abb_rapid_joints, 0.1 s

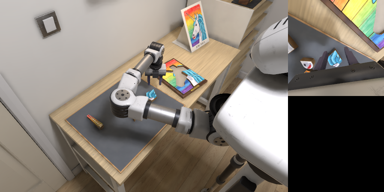R joints -34 95 89 109 85 89 -28, 682 -171 68, 0 0 -100, -73 -68 0, 53. Torso joints 531. Base. Camera 188 458 842, 45 -49 -74, -74 -67 0
MoveAbsJ [-33.7,94.5,88.8,109.3,85.4,89.4,-28.4], vmax, fine, tool0;
g_MoveTo 52.5;
Set_torso [531.3];
Set_base [0.0,0.0,0.0];

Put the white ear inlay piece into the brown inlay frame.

MoveAbsJ [-42.5,94.2,88.5,109.8,85.4,89.9,-7.8], vmax, fine, tool0;
Set_base [-0.1,-0.1,0.0];
